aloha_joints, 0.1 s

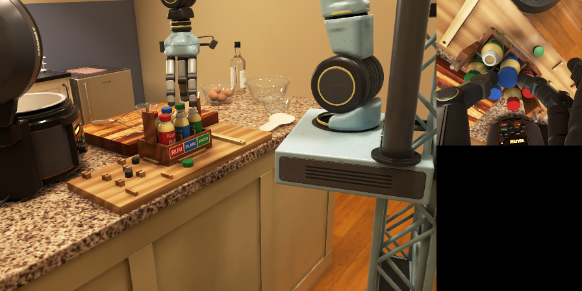R joints 16 5 13 126 0 49 -115, 522 -25 221, -1 2 -100, -38 93 2, 28, tips 0 -29 176, 30 95 176, 0 22 178, -30 95 176. Torso joints 551. Camera -44 982 470, 40 -85 -34, -91 -41 -5
[0.274, 0.095, 0.219, 2.195, 0.000, 0.861, -2.015, 0.18, 0.000, -0.029, 0.176, 0.030, 0.095, 0.176, 0.000, 0.022, 0.178, -0.030, 0.095, 0.176, 0.551]

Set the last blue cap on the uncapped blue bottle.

[0.251, 0.108, 0.228, 2.155, -0.004, 0.883, -1.939, 0.09, 0.000, -0.015, 0.171, 0.030, 0.095, 0.176, 0.000, 0.003, 0.170, -0.030, 0.095, 0.176, 0.551]
